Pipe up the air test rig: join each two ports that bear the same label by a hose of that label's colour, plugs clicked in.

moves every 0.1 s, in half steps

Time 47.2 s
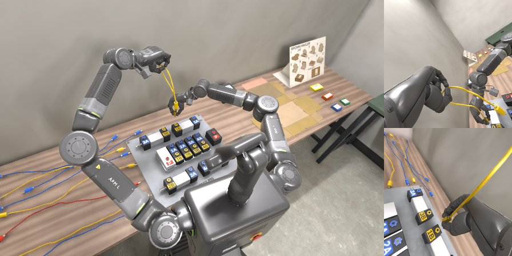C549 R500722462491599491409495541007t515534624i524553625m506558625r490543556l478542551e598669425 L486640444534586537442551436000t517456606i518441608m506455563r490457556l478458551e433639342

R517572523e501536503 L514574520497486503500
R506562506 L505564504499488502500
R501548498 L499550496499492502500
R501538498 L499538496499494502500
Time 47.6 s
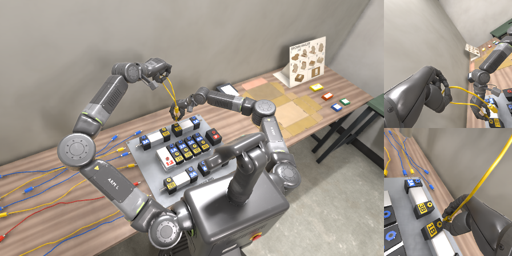C549 R501734464491599492409495541006t515534624i523552625m506558625r490543556l478542551e598676425 L487654445530587538446549431000t517456606i518441608m506455563r490457556l478458551e431641341

R501524498 L501524498499496502500
R501510498 L503510499
R501500498
hold
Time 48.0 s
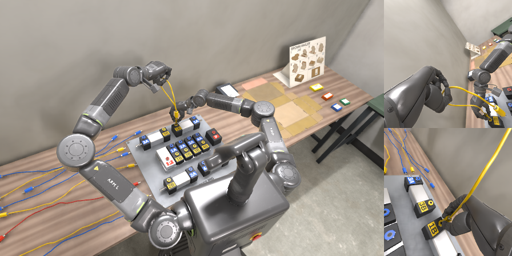C549 R501737464491599492409495541006t515534624i523552625m506558625r490543556l478542551e597678425 L487656446529588538447548431000t517456606i518441608m506455563r490457556l478458551e430642341

hold
hold
Rt499515495i499497499
R501496498
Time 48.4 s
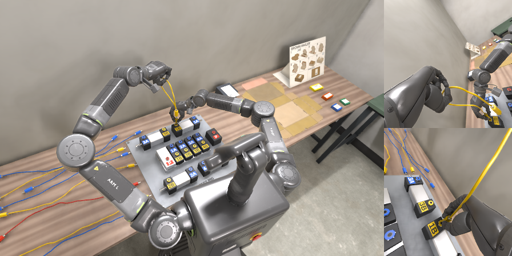C549 R501737464491599492409495541006t514534624i523552625m506558625r490543556l478542551e597678425 L487656445529588538447548431000t517456606i518441608m506455563r490457556l478458551e430642341

hold
hold
hold
R501500496
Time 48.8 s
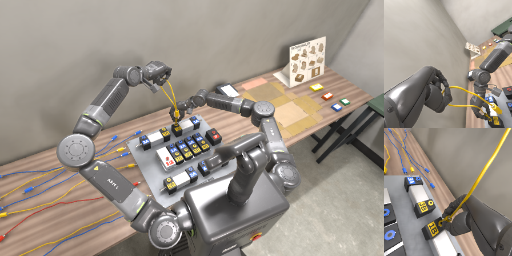C549 R501737464491599492409495541006t514534624i523552625m506559625r490543556l478542551e597678425 L487656445529588538447548431000t517456606i518441608m506455563r490457556l478458551e430642341

R501504496499502502500
R503508497
R503508497499500502500
R503508497
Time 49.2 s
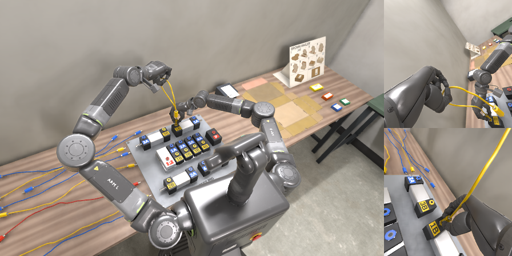C549 R501739463490599492409494541006t514534624i523552625m506559625r490543556l478542551e598679425 L487656445529588538447548431000t517456606i518441608m506455563r490457556l478458551e430642341

R503508499
R503506499
Rt499516494m499488494 L501498498
Rt500518494i499496498m499487494
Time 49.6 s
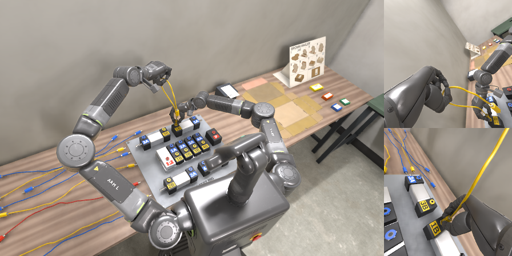C549 R501740463490599492409494541006t514534624i523552625m506558625r490543556l478542551e598680425 L487656445529588538447548431000t517456606i518441608m506455563r490457556l478458551e430642341

Rt500520493i499495498m499486493
Rt500521492i499494498
R503504499
R503510499i499495498
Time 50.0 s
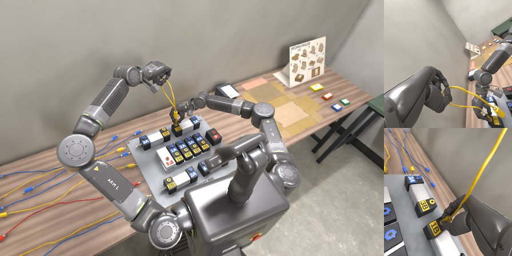C549 R501740464490599492409494541005t514535624i523552625m506558625r490543556l478542551e598680425 L487656445529588538447548431000t517456606i518441608m506455563r490457556l478458551e430642341

R503516497
R505520498
R505520498
R505526498
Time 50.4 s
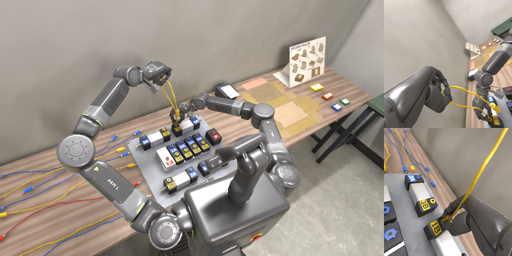C549 R501741463489599492409493541005t515535624i524552625m506558625r490543556l478542551e598681425 L487656445529588539447548431000t517456606i518441608m506455563r490457556l478458551e430642341

R505528498
R505526498
R505520498
hold
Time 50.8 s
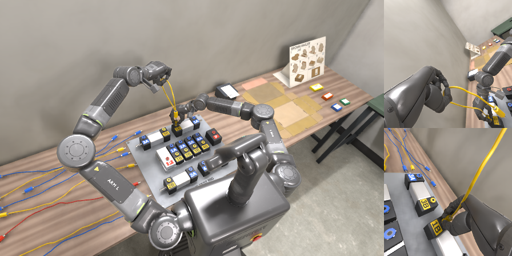C549 R501743463489599492409493541004t515536623i524552625m506559625r490543556l478542551e598682425 L487656445529588538447548431000t517456606i518441608m506455563r490457556l478458551e430642341

hold
Rt499519493m500484492
hold
Rm499485493 L499498502
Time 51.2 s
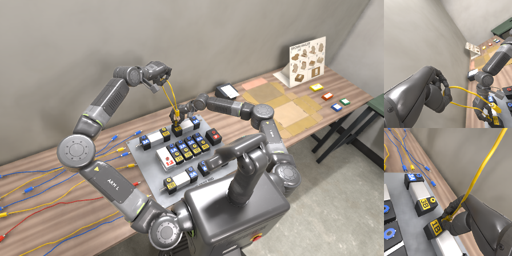C549 R501743464489599492409493541005t515536624i524552625m508559625r490543556l478542551e598682425 L487656445529588538447548431000t517456606i518441608m506455563r490457556l478458551e430642341

hold
hold
hold
hold
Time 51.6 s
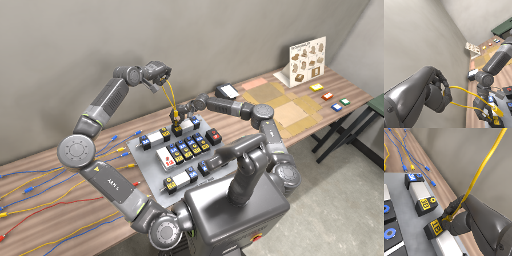C549 R501743463489599492409493541005t515536623i524552625m506559625r490543556l478542551e598682425 L486656445529588538447548431000t517456606i518441608m506455563r490457556l478458551e431642341

hold
R503512497
R503506499
R501500498e496492501
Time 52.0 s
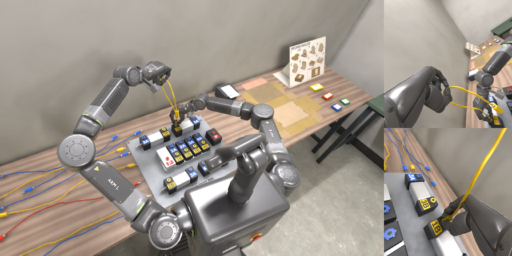C549 R501742464490599492409494541005t515536624i524552625m506559625r490543556l478542551e598682425 L486656446529588538447548431000t517456606i518441608m506455563r490457556l478458551e431642341

R501494498
R501494498
Rt498516495i499497499
R501494498502500501500t497512496i499499499m500487494
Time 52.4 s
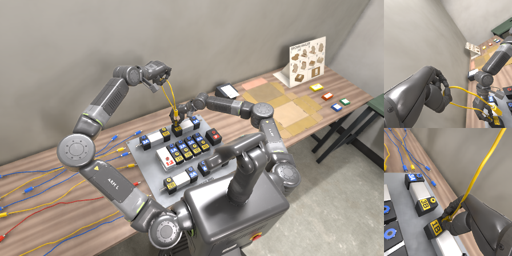C549 R501742464490599492409494541005t514535624i524552625m506559625r490543556l478542551e598681425 L486656446529588538447548431000t517456606i518441608m506455563r490457556l478458551e430642341

Ri499498499
hold
Rt497514495i499496499
Rt498517494m498486492
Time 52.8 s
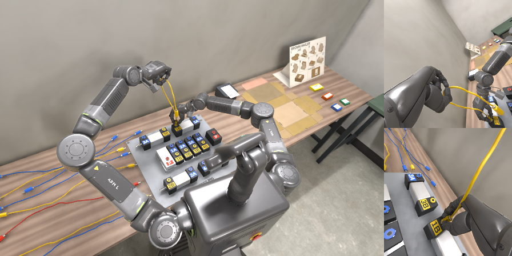C549 R501742464490599492409494541006t514535624i523553625m507559625r490543556l478542551e598681425 L486656446529588538447548431000t517456606i518441608m506455563r490457556l478458551e430642341

Ri499495498m498485492
R501494498t498514495i499497499m499486493
Rt498513496i500498499m500487494
hold
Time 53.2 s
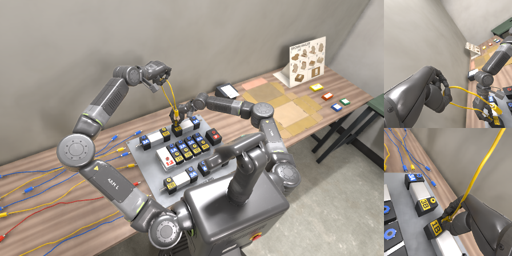C549 R501742463490599492409494541006t514535624i524552625m506559625r490543556l478542551e598681425 L486656446529588538447548431000t517456606i518441608m506455563r490457556l478458551e430642341

hold
hold
hold
hold
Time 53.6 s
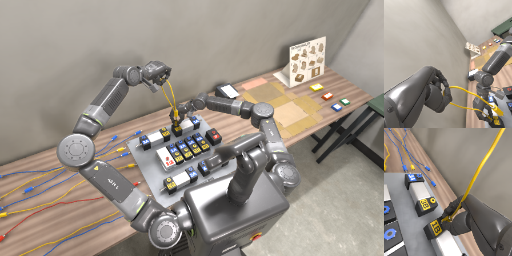C549 R501742463490599492409494541006t514535624i524552625m506559625r490543556l478542551e598681425 L486656446529588538447548431000t517456606i518441608m506455563r490457556l478458551e430642341

Rt499511497i499499500m500489495
Rt499504499i500499500m500496498
Rt500499500i500501500m500501500
Rt500499500
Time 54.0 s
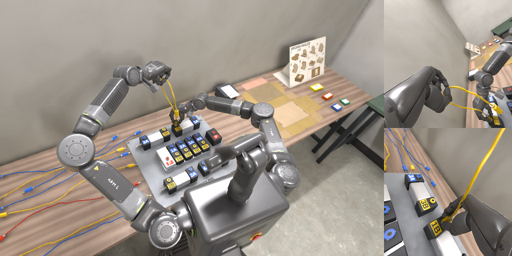C549 R501742464490599492409494541009t514533625i524553625m506560626r490543556l478542551e598681425 L486656446529588538447548431000t517456606i518441608m506455563r490457556l478458551e430642341

Rt500499500i500502500m500502500
Rt500498500i500503500m500502500
Rt500495500i500506500m500505500r500500501l500500501
Rt500491499i500514500m500509499r500498504l500499504
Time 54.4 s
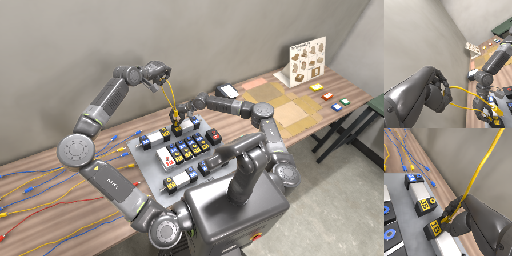C549 R501741464490599492409494541017t514529625i524558625m506564626r490543557l478542552e598680425 L486656446529588538447548431000t517456606i518441608m506455563r490457556l478458551e430642341

Rt501494500m500507500r500499503l500499503
Rr500498506l501498505
Rl500500503
Rr500500504l500500503
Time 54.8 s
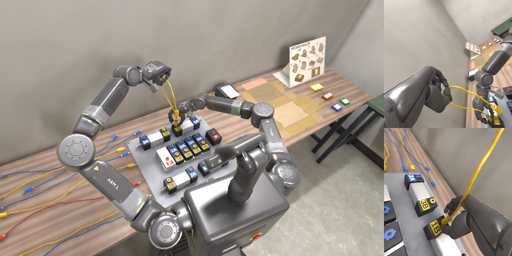C549 R501742464490599492409494541030t515524625i524568625m506570626r490540563l478540557e598680425 L486656446529588538447548431000t517456606i518441608m506455563r490457556l478458551e430642341

Rr500500502l500500502
Ri500501501r500500502
Rr500500502
Rl501500501
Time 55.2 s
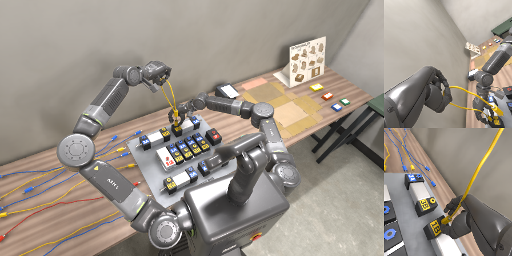C549 R501742464490599492409494541030t515524625i524570626m506570626r490540565l478540559e598680425 L486656446529588538447548431000t517456606i518441608m506455563r490457556l478458551e430642341

R501496498
R504482506l500499501
R510462514
R519444519
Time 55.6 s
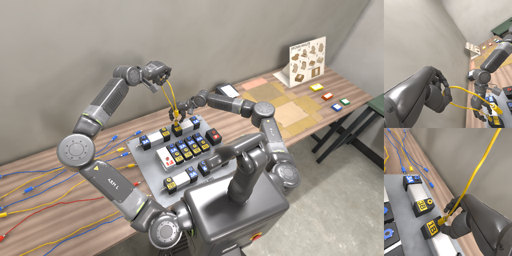C549 R502737466490599492409494541030t515524625i524570626m506570626r490541566l478539560e598679425 L486656446529588538447548431000t517456606i518441608m506455563r490457556l478458551e430642341

R526434517
R540424501
R553416480e558452493
R563412471498502499500e568450488
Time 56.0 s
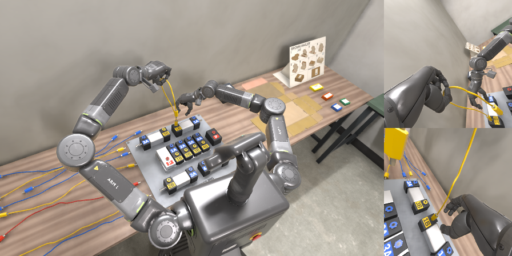C549 R511721465490599493409494541030t515524625i524570626m506570626r490541566l478539560e606672425 L486656446529588538447548431000t517456606i518441608m506455563r490457556l478458551e430642341

R562414469496506499500e560454485
R550422473489514496500e541454485
R536430481483522494500e520456490
R524446487480528491500
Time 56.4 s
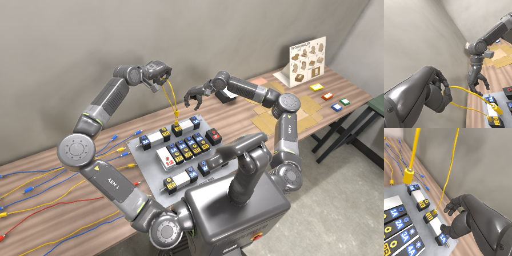C549 R521706460491599485415501552030t515524625i524570626m506570626r490541566l478539560e616662422 L487656446529588538446548431000t517456606i518441608m506455563r490457556l478458551e430641341

R516454491478530490500
R511450493478530490500 L501494498
R510456489480528491500
R493462470482526492500
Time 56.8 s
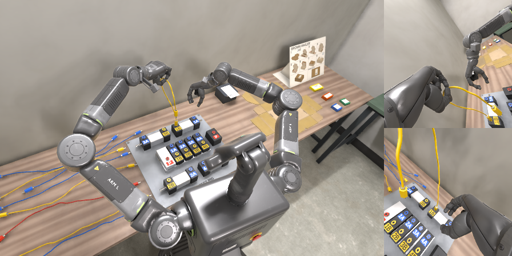C549 R523696458493596472428515568030t515524625i524570626m506570626r490541566l478539560e615655421 L487656446529588538447548431000t517456606i518441608m506455563r490457556l478458551e430642341

R468470451486522493500
R446482437491512497500e463468498
R437494432496504499500
R448500444
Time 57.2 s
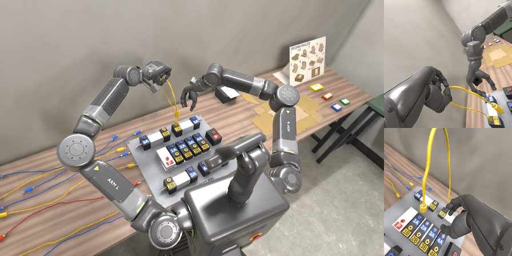C549 R513694445494594467435521573030t515524625i524570626m506570626r490541566l478539560e608649420 L486656446529588538447548431000t517456606i518441608m506455563r490457556l478458551e430642341

R464500462
R483498481
hold
R501498496
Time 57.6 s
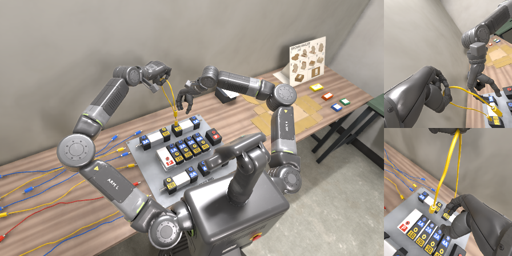C549 R509694442494594467434521573030t515524625i524570626m506570626r490541566l478539560e605648420 L486656446529588538447548431000t517456606i518441608m506455563r490457556l478458551e430642341

hold
hold
hold
hold
